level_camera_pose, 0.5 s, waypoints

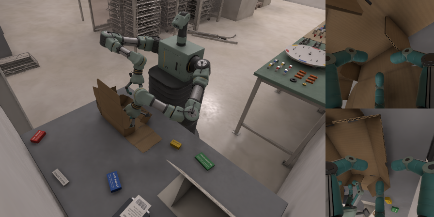R -139 860 1085, -10 95 -29, 99 12 8, 47, tips 0 -32 133, 27 16 133, -27 16 133. L -176 898 876, -41 91 8, 38 25 -89, 46, tips 0 30 130, 28 -16 133, -27 -16 133. Base. Camera 976, 3 67 74, 100 -5 0
R465715521490595471599512508047t500500500i500500500m500500500 L456724469459591508538525411046t500500500i500500500m500500500 B500500500

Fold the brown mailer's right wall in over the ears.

R474726513495591460588523542048m500501500 L456727469458590511537528411050t500506505
